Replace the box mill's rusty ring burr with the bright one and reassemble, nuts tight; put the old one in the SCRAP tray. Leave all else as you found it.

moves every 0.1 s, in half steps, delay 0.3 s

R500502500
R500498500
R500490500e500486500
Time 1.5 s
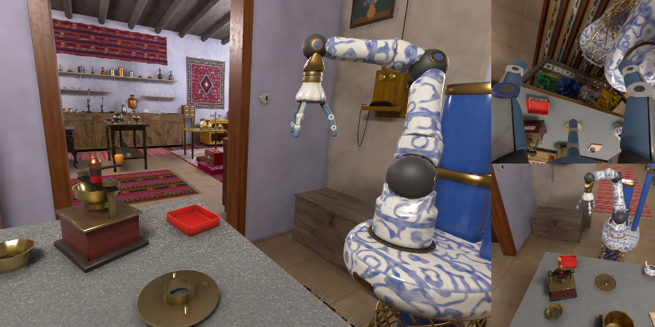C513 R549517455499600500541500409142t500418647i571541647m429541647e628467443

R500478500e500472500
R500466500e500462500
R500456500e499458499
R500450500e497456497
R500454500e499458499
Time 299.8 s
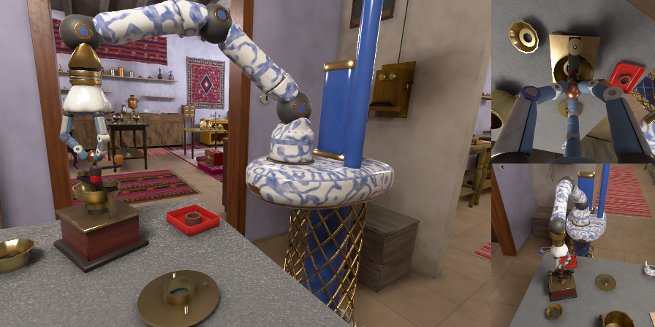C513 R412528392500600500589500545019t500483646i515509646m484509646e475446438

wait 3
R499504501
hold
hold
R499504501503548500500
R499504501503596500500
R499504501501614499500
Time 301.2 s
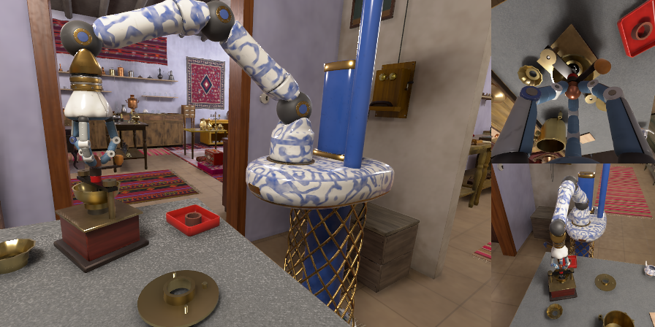C513 R412530392500600500586500449019t500483646i515509646m485510646e478445433

R500504500501614499500
R501504501503614500500e514500472
R501504501503614500500
R500504500501616499500
R500504500501616499500
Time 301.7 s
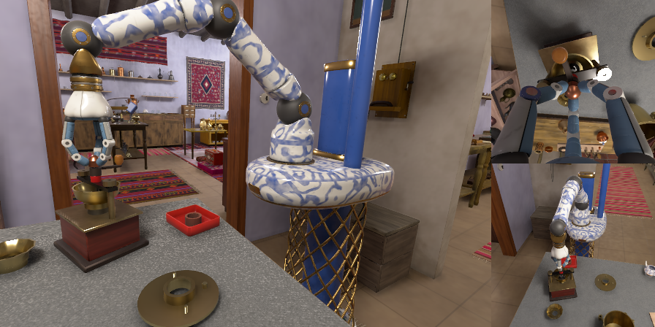C513 R412530392500600500496500400019t500483646i515509646m485509646e481444427

R500504500501616499500
R500504500501614499500m517486489
R500504500501614499500
R500506500501614499500
R500504500501614499500
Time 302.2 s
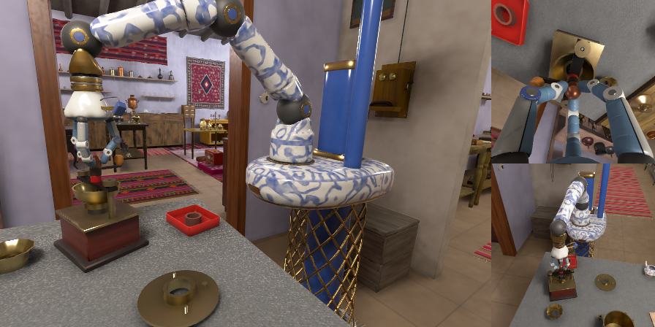C513 R412530392499600500410499457019t500483646i515508646m485509646e484445422

R500504500501616499500
R500506500501616499500e513510471
R500506500501614499500
R500504500501614499500
R500504500501614499500
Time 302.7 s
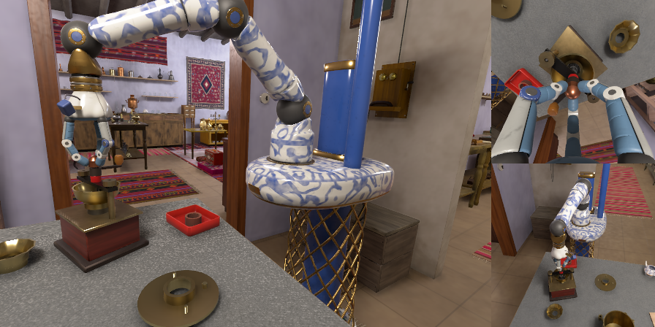C513 R412530392500600500420500560019t500482646i515508646m485509646e487447415

R500506500503614500500
R500506500503614500500
R500504500501614499500
R500504500501614499500
R500506500501614499500
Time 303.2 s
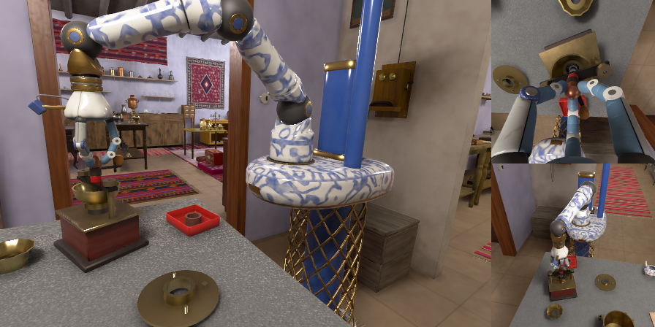C513 R412530392500600500514500599019t500482646i515508646m485509646e489450410

R500506500501614499500
R499506501501608499500t500513494i487491493m513489493e507520477
R497506500503570500500t500504498i495497498m505496498
R497506500503528500500t500499500i501500500m500500499
R499506501500506500500t500499500i501500500m499500500
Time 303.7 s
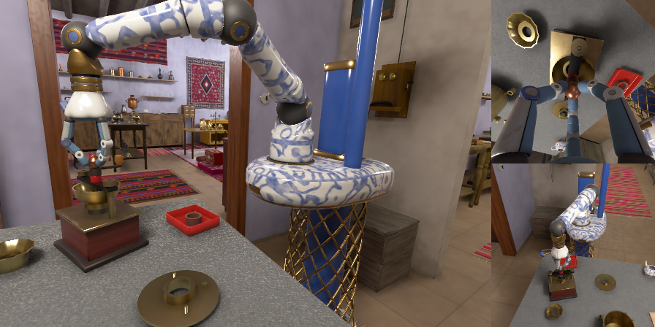C513 R412530392500600499593500536019t500482646i515508646m484509646e491454404

Rt500498500i501500500m499500500
Rt500497500i502500500m499500500
Rt500494500i505503500m496502500
Ri505503500m495503500
hold
